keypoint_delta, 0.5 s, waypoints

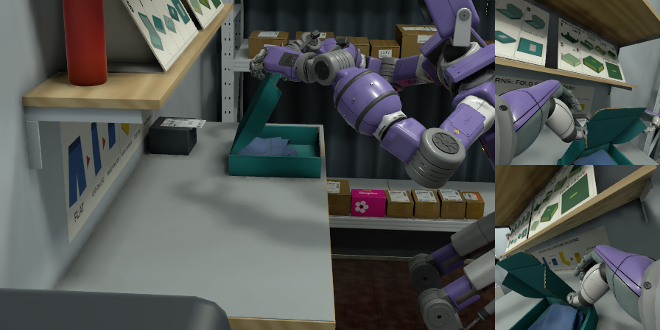R 63 458 2116, -13 46 -88, -94 -34 -4, 36, tips 15 21 125, 21 72 125, 4 72 125, -13 73 122. L 71 379 1769, -14 54 83, 89 44 -14, 33, tips 15 -23 124, 21 -70 125, 4 -72 125, -12 -72 122. Base. Camera 655, 0 33 94, 100 -1 0

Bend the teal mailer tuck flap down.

R500500500503502501495499501t500500500i500500500m500500500r500500500 L526470592462518480478526471t500494500i500505500m500502500r500506500 B500500500
